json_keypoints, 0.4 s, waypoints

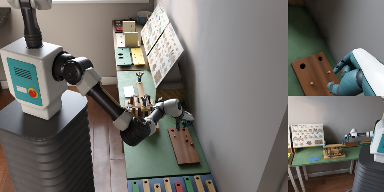R 387 -546 95, 0 0 -100, 89 -45 0, 12, tips 15 27 124, 15 66 125, 6 43 75, -10 40 66, -21 39 60. Base. Camera -898 -841 1195, 76 31 -57, 40 -92 3
{"arm": {"points": [386.7, -546.2, 214.8, 372.3, -538.4, 94.8, 401.1, -553.1, 94.8], "thumb": [15.5, 27.4, 124.2], "index": [15.1, 66.2, 125.3], "middle": [6.5, 43.3, 74.8], "ring": [-9.7, 40.1, 66.1], "little": [-21.2, 39.1, 59.7]}, "base": [0.0, 0.0, 0.000]}

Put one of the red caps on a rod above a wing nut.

{"arm": {"points": [380.6, -583.1, 185.9, 366.9, -575.6, 65.9, 394.7, -591.8, 66.0], "thumb": [15.7, 26.7, 124.3], "index": [15.0, 66.0, 125.3], "middle": [6.4, 43.3, 74.8], "ring": [-9.8, 40.0, 66.1], "little": [-20.6, 38.7, 59.9]}}
